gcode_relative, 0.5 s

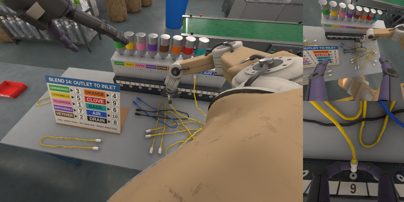R 365 -524 52, 20 -28 -94, 81 59 0, 9, tips 0 -12 129, 0 13 129. L 366 -165 555, 11 -57 -82, -82 -51 25, 126, tips 0 75 146, 0 -74 147. Base. Head -45 52. Camera 69 -56 706, 43 -43 -79, -71 -71 0

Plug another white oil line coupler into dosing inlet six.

T1 G91 G1 X2.4 Y-3.9 Z-1.5 A0.0 B0.0 C0.0 S0.0
T1 M100 (thumb) 0.0 -8.0 6.2
T1 M100 (index) 0.0 11.0 10.4
T2 G91 G1 X-0.4 Y0.0 Z0.2
